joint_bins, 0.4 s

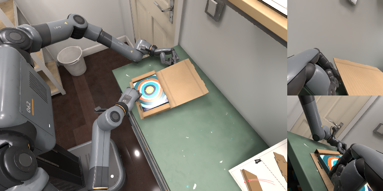R joints 14 42 -62 127 -14 -41 52, 443 44 42, 36 31 -88, 66 58 48, 0, tips 24 43 81, 23 47 124, 6 44 75, -13 40 67. L joints 55 51 -89 66 55 34 83, 717 153 40, 16 -89 -42, -94 -1 -34, 0, tips 23 -44 81, 24 -48 124, 6 -44 75, -13 -40 67. Torso joints 654. Base. Camera 368 -411 756, 14 53 -84, 93 -36 -6

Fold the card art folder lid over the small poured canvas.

129 128 128 128 129 128 128 1 128 128 128 128 128 128 128 128 128 128 128 128 128 128 128 128 128 128 128 0 128 128 128 128 127 128 128 128 128 128 128 128 128 128 128 128
